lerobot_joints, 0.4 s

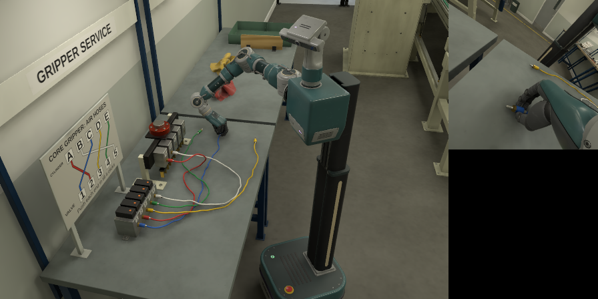R joints 86 81 -122 80 -66 88 31, 287 -491 15, -5 -5 -100, -78 62 1, 9, tips 15 33 124, 25 56 126, 7 58 125, -10 41 57, -22 41 52. Torso joints 761. Base. Camera 726 1212 1164, -21 -79 -58, -96 28 -4
{"j1.pos": 85.5, "j2.pos": 81.1, "j3.pos": -122.0, "j4.pos": 80.3, "j5.pos": -65.8, "j6.pos": 87.8, "j7.pos": 31.2, "grip.pos": 9, "thumb_x.pos": 15.0, "thumb_y.pos": 33.4, "thumb_z.pos": 124.1, "index_x.pos": 25.0, "index_y.pos": 56.0, "index_z.pos": 125.8, "middle_x.pos": 6.6, "middle_y.pos": 58.4, "middle_z.pos": 124.6, "ring_x.pos": -10.0, "ring_y.pos": 41.2, "ring_z.pos": 56.8, "little_x.pos": -21.7, "little_y.pos": 41.0, "little_z.pos": 51.6, "t1.pos": 761.0, "forward.pos": 0.0, "left.pos": 0.0, "turn_left.pos": 0.0}

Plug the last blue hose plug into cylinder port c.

{"j1.pos": 88.8, "j2.pos": 83.4, "j3.pos": -119.8, "j4.pos": 84.3, "j5.pos": -69.4, "j6.pos": 93.1, "j7.pos": 31.9, "grip.pos": 0, "thumb_x.pos": 17.1, "thumb_y.pos": 50.6, "thumb_z.pos": 118.4, "index_x.pos": 22.2, "index_y.pos": 45.5, "index_z.pos": 122.0, "middle_x.pos": 6.1, "middle_y.pos": 52.7, "middle_z.pos": 122.0, "ring_x.pos": -10.2, "ring_y.pos": 43.3, "ring_z.pos": 55.5, "little_x.pos": -21.4, "little_y.pos": 41.3, "little_z.pos": 50.8, "t1.pos": 760.9, "forward.pos": -0.2, "left.pos": 0.1, "turn_left.pos": 0.0}
